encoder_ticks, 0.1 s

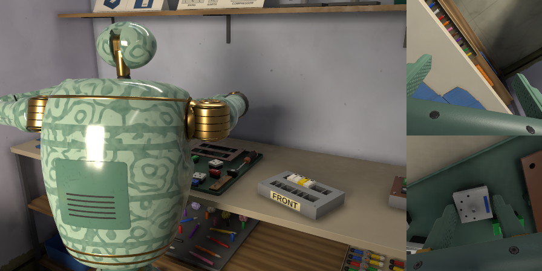R joints 99 13 -98 78 116 -97 -144, 557 -35 42, 0 0 -100, 87 -50 0, 50. L joints 83 74 -65 120 128 -119 108, 438 351 125, -1 0 -100, -37 93 0, 110. Torso joints 213. Base. Camera -815 -396 595, 93 18 -31, 18 -98 -2
3176,2192,937,2941,3371,947,408,50,2995,2888,1303,3418,3508,688,3273,110,213,0,0,2048

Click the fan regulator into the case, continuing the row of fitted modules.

3171,2190,936,2937,3365,951,406,50,2995,2888,1303,3418,3508,689,3272,110,213,0,0,2048
